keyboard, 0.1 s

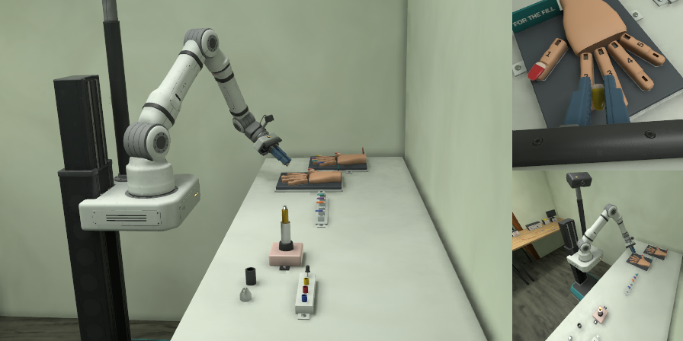R 88 496 2075, 67 62 -41, -52 1 -85, 13. Base. Camera 581, -1 25 97, 100 4 0

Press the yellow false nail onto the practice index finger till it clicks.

> a1 f1 w5 x13
